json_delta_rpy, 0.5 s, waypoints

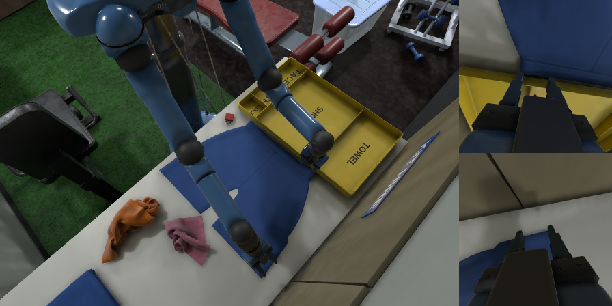R 816 -337 85, 60 0 -80, 0 -100 0, 50. L 672 79 80, 0 0 -100, -100 -1 0, 50. Base. Camera 781 -435 1206, -32 26 -91, 70 71 -4

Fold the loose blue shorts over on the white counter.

{"right": {"position": {"x": 1.3, "y": -2.9, "z": -45.7}, "rotation": {"roll": 0.0, "pitch": -0.1, "yaw": 0.0}}, "left": {"position": {"x": 0.2, "y": -1.1, "z": -45.1}}, "base": {"forward": -0.1, "left": 0.0, "turn_left": 0.0}}
